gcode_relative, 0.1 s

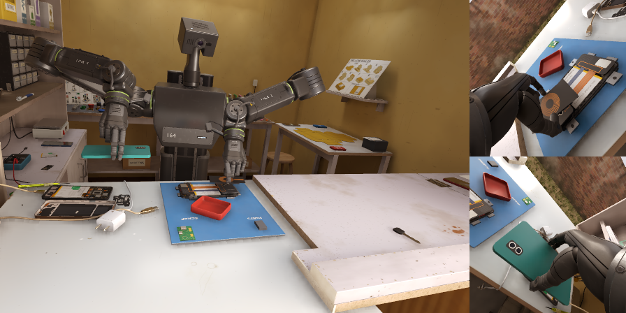R 475 -191 114, -1 -8 -100, 99 14 -2, 72, tips 13 -2 105, 20 82 105, 5 82 105, -9 36 47, -19 35 43. L 468 108 39, 0 0 -100, -100 6 0, 27, tips 15 -13 93, 13 -66 92, 5 -38 53, -9 -36 47, -18 -35 43. Base. Camera 1260 -37 375, -93 19 -31, 16 98 12

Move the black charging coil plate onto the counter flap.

T1 G91 G1 X-12.9 Y13.5 Z-1.8 A0.1 B0.2 C0.0 S57.0
T1 M100 (thumb) 1.1 -0.9 0.0
T1 M100 (index) -1.1 -1.0 0.0
T2 G91 G1 X-4.7 Y22.2 Z0.1 A-0.1 B0.0 C-3.6 S11.9
